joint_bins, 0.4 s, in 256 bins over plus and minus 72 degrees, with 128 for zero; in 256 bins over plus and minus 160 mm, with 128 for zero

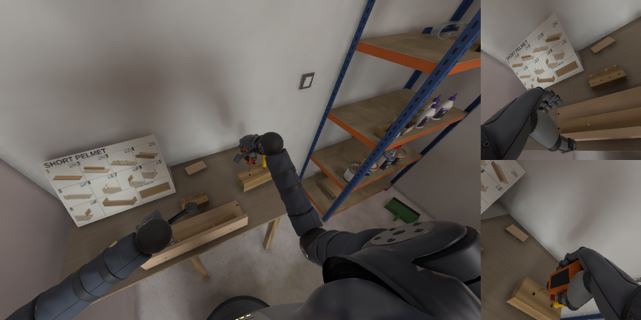R joints 17 12 0 111 9 -80 -3, 582 -270 1091, 20 -11 -97, 98 10 19, 35, tips 0 20 122, 21 67 124, 6 73 125, -13 76 122, -27 69 109. L joints 38 31 -71 121 8 -103 89, 440 103 1013, 0 0 -100, -94 -34 -1, 77, tips 15 -1 125, 21 -92 126, 4 -93 126, -13 -93 122, -27 -94 107. Torso joints 890. Base. Camera 124 -33 1602, 63 -28 -72, -41 -91 0

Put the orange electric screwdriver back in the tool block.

141 129 129 111 130 118 136 53 128 128 128 128 128 128 128 128 128 128 128 128 128 128 128 128 128 128 128 128 128 128 205 128 128 128 128 128 128 128 128 128 128 128 128 128 128 128 128 128 128 128
